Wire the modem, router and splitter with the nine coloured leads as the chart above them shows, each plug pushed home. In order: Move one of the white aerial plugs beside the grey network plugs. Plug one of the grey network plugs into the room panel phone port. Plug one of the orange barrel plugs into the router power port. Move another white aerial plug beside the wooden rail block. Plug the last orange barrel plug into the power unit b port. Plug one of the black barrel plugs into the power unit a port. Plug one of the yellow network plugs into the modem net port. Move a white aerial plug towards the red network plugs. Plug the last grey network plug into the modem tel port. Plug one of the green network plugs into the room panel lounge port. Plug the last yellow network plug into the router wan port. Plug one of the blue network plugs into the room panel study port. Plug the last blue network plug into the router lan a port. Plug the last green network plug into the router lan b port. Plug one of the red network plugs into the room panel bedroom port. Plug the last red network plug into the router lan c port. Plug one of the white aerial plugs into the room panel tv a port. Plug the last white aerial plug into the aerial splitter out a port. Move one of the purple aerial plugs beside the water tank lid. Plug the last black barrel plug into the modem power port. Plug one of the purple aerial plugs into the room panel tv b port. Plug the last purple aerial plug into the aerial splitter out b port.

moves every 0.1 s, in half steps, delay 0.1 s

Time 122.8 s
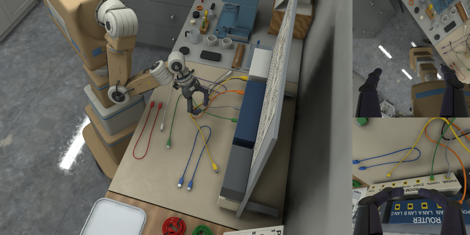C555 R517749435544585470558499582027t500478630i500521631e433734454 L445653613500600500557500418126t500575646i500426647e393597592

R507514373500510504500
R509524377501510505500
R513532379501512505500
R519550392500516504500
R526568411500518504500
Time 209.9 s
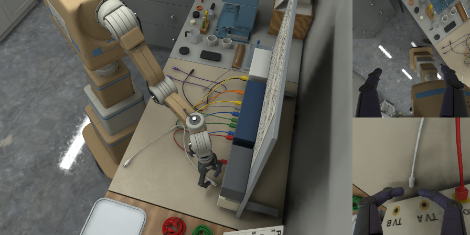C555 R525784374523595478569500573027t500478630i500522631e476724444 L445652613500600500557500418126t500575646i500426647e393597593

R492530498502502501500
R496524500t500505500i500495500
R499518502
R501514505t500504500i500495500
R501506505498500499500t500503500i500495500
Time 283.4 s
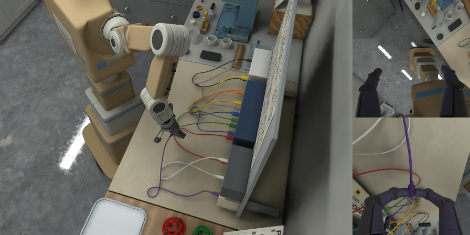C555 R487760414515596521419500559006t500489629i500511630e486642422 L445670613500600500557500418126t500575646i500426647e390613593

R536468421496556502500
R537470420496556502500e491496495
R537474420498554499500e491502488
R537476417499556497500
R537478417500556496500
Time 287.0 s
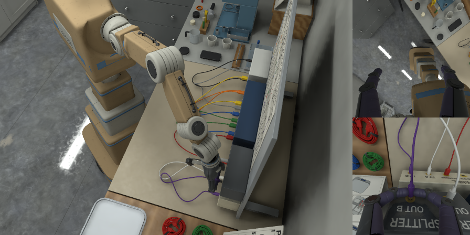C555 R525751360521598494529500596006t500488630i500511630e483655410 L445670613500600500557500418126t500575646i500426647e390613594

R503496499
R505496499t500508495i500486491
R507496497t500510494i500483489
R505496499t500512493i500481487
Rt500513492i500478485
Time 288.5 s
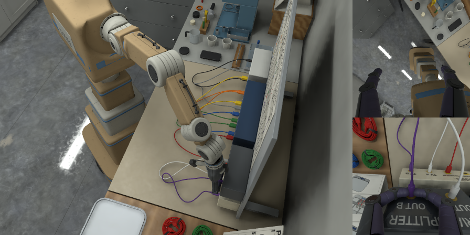C555 R528752359520598494529500596006t500489629i500511630e484659409 L444670613500600500557500418126t500575646i500426647e390613593

hold
hold
R505496499
R500498500500500500500t500512492i500479487
R498498499t500504497i500492496
R500498500t500499500i500501500
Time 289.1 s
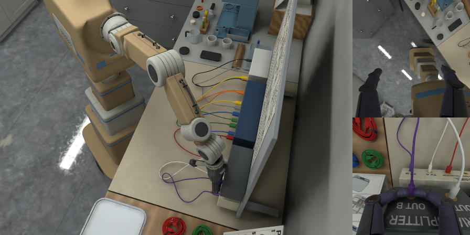C555 R528752359520598494529500596006t500489629i500511630e484658409 L445670613500600500557500418126t500575646i500426647e390613593

R500498500t500497500i500503500
Rt500495500i500504500
Rt500492500i500507500
Rt500494501i500507500
Rt500496501i500504500
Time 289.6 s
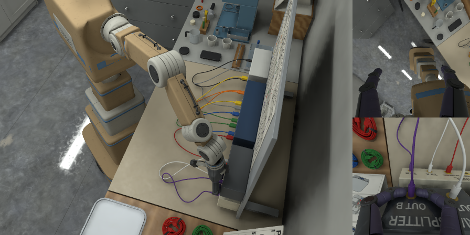C555 R528752359520598494529500596019t500481629i500517630e484659409 L445670613500600500557500418126t500575646i500426647e390613593

hold
Rt500501500i500499500
R496494502
R491484504
R480470506t500498500i500502500
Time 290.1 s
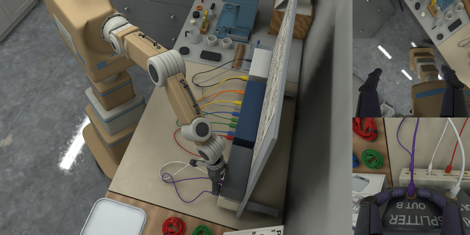C555 R528751359520598494529500596022t500480630i500519630e483658409 L445670613500600500557500418126t500575646i500426647e390613594

R468454511
R456448515499498502500
R430466523501486503500e486452519
R405488533502478504500
R395490541502482504500
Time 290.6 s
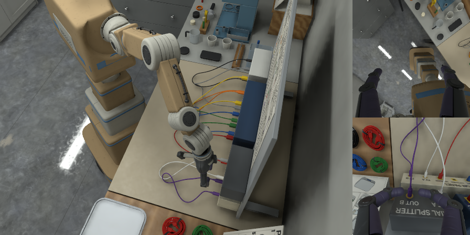C555 R515743363519598495523501597026t500478630i500521630e480646413 L445670613500600500557500418126t500575646i500426647e390613594

R396484547502494501500
R401470555501506503500
R409458557503516507500
R425466550505518508500
R447486538503514507500e501480526
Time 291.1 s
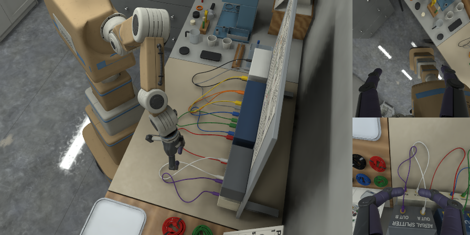C555 R490736376517598495525501597026t500478630i500521630e474630423 L445670613500600500557500418126t500575646i500426647e390613594

R470500519503508507500
R488504504
hold
hold
R496496502
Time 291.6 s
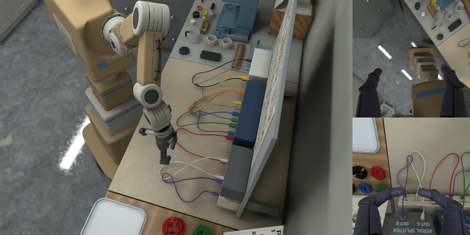C555 R485736380513599496530500595026t500478630i500521630e474628426 L445670613500600500557500418126t500575646i500426647e390613593

hold
hold
hold
hold
hold
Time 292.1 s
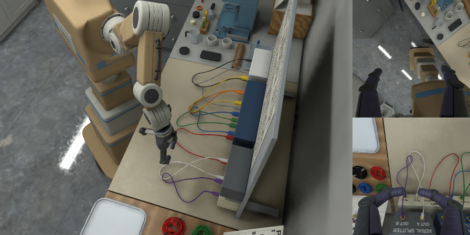C555 R485736380513599496530500595026t500478630i500521630e474628426 L445670613500600500557500418126t500575646i500426647e390613593

hold
hold
hold
hold
hold
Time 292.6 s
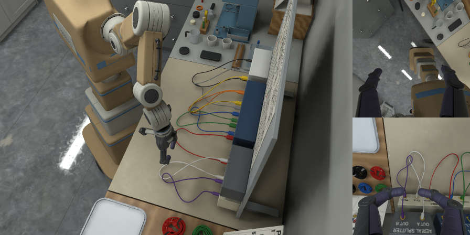C555 R485736380513599496530500595026t500478630i500521630e474628426 L445670613500600500557500418126t500575646i500426647e390613593

done
